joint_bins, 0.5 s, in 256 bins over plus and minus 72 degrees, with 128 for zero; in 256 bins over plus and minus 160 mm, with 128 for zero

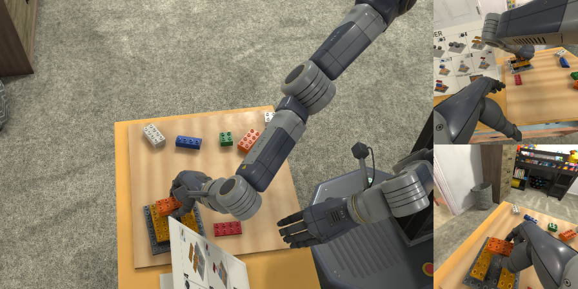R joints -27 73 -39 12 -7 -91 145, 675 -39 69, 48 -7 -87, -14 -99 0, 15, tips 16 27 124, 16 68 125, 6 45 63, -10 42 56, -22 41 51. L joints -56 24 68 125 8 -101 -3, 430 121 119, 0 -43 -90, -100 -1 0, 96, tips 15 12 123, 21 -106 124, 4 -106 125, -13 -107 122, -28 -104 102. Torso joints 492. Base. Camera 799 536 1103, -21 -55 -81, -93 37 0

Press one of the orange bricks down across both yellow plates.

127 125 127 127 126 132 134 0 128 128 128 128 128 128 128 128 128 128 128 128 128 128 128 128 128 128 128 128 128 128 255 128 128 128 128 128 128 128 128 128 128 128 128 128 128 128 128 128 128 128
